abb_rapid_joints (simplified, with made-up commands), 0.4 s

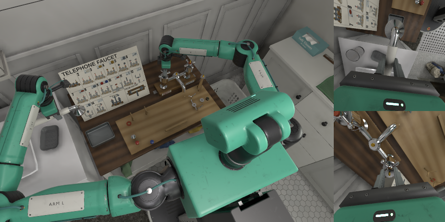R joints 87 18 -98 74 -90 81 167, 682 -65 181, -1 -1 -100, -93 36 1, 25. L joints 103 79 -94 105 -85 98 -56, 506 498 343, 0 0 -100, -99 -13 0, 23. Torso joints 737. Base. Camera -6 270 1141, 41 -23 -88, -38 -92 7
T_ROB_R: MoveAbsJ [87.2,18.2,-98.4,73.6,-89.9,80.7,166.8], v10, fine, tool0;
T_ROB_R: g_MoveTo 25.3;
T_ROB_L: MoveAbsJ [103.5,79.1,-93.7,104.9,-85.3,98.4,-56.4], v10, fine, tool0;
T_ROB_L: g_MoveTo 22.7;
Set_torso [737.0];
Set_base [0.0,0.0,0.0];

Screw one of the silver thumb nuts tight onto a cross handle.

T_ROB_R: MoveAbsJ [87.1,18.3,-98.2,73.6,-89.9,80.3,166.7], v10, fine, tool0;
T_ROB_R: g_MoveTo 42.6;
T_ROB_L: MoveAbsJ [103.5,79.0,-93.7,104.9,-85.2,98.5,-56.5], v10, fine, tool0;
T_ROB_L: g_MoveTo 0.0;
Set_base [0.1,0.1,0.0];
